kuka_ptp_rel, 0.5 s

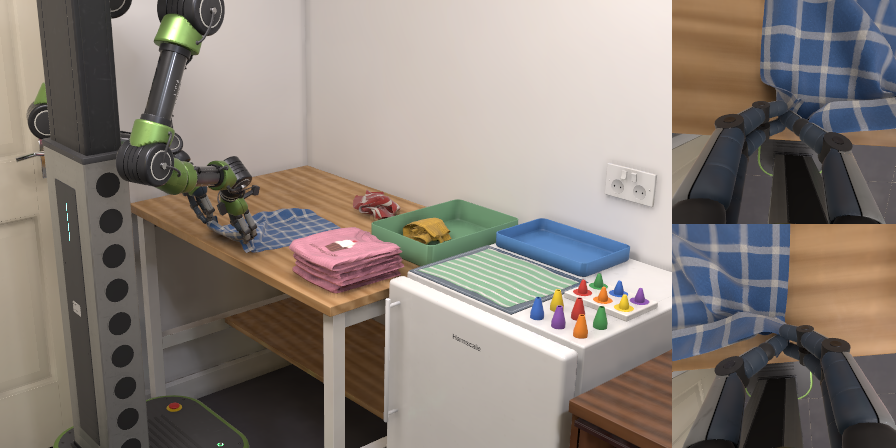R joints -20 -36 114 41 -52 85, 286 -102 54, 35 0 -94, -1 -100 -1, 0, tips 0 -5 144, 12 4 146, -12 5 146. L joints -19 -36 114 41 -53 83, 288 108 55, 35 1 -94, 0 -100 -1, 0, tips 0 4 144, 12 -5 145, -12 -4 146. Torso joints 757. Base. Camera -1058 -2208 956, 58 74 -33, 78 -62 0

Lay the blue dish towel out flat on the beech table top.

R: PTP_REL {A1 -1.10, A2 0.11, A3 -2.36, A4 0.10, A5 -1.33, A6 2.60}
R: GRIP(0.4)
L: PTP_REL {A1 -0.08, A2 0.16, A3 -2.51, A4 0.99, A5 -1.87, A6 1.41}
